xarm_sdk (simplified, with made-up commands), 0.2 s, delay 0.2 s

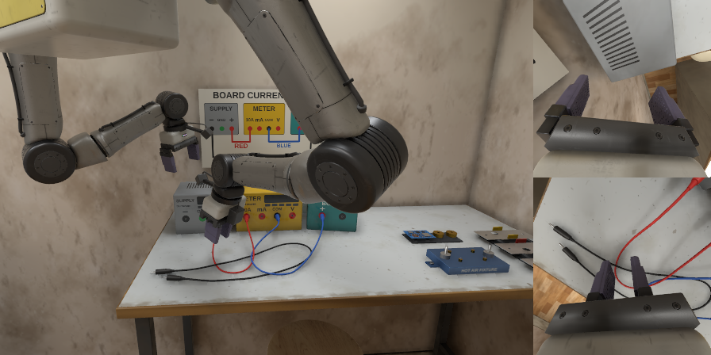R 233 -65 80, 1 32 -95, 100 1 1, 28. L 352 186 204, 18 4 -98, -98 -10 -18, 94. Base. Camera -263 -553 402, 79 55 -26, 57 -82 0
right.set_servo_cartesian([233.5, -64.9, 79.9, 179.5, -18.6, 90.7])
right.set_gripper_position(251)
left.set_servo_cartesian([351.7, 186.4, 203.8, -169.4, 1.5, -83.9])
left.set_gripper_position(850)
base.move(0.0, 0.0, 0.0)

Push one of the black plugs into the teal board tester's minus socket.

right.set_servo_cartesian([143.5, -16.7, 77.4, 179.8, -18.1, 110.8])
left.set_servo_cartesian([351.5, 186.5, 203.8, -169.3, 1.4, -83.9])
base.move(0.1, 0.0, 0.0)
